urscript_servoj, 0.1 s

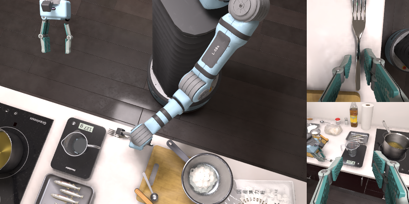R joints 52 -6 78 42 -88 140, 589 -3 331, 45 74 -50, 85 -52 0, 60. L joints 41 19 47 -159 85 -57, 495 347 21, 10 -9 -99, -69 -72 0, 25. Torso joints 451. Camera 493 493 1189, -11 -21 -97, -89 46 0
servoj([0.9059, -0.1040, 1.3697, 0.7337, -1.5366, 2.4495]) # right
rq_move(128) # right
servoj([0.7127, 0.3368, 0.8196, -2.7733, 1.4874, -0.9987]) # left
rq_move(201) # left
set_torso([0.451])

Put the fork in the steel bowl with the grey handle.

servoj([0.9059, -0.1042, 1.3706, 0.7335, -1.5372, 2.4501]) # right
servoj([0.7090, 0.3375, 0.8278, -2.7721, 1.4910, -0.9964]) # left
rq_move(239) # left
